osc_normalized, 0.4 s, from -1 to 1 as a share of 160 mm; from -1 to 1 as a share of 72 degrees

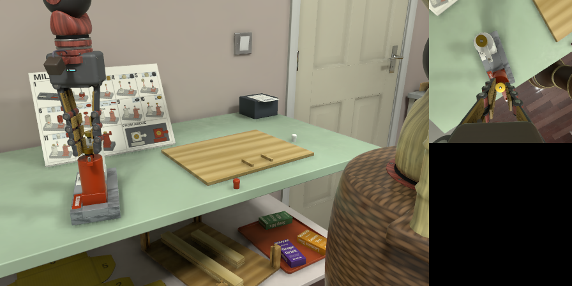R 530 420 1015, 1 0 -100, -62 -78 0, 22. Camera -176 615 1253, 77 -55 -33, -59 -81 -2

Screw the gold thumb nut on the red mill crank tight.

[0.002, 0.000, 0.002, 0.000, 0.001, -0.212, 0.79]
